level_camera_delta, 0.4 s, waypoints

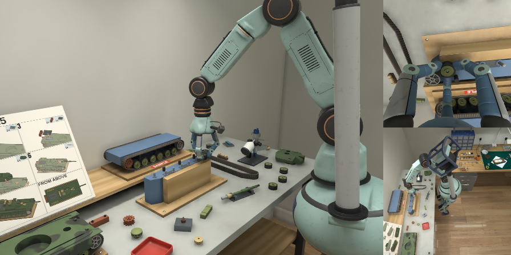R 41 417 1050, 2 100 -3, -98 1 -20, 24, tips 0 -19 144, 18 10 143, -17 10 143. Base. Camera 530, 0 28 96, 100 0 0

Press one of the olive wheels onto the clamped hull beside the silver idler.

R500503500499500499501t500532479i462478469m538478469 B500500500
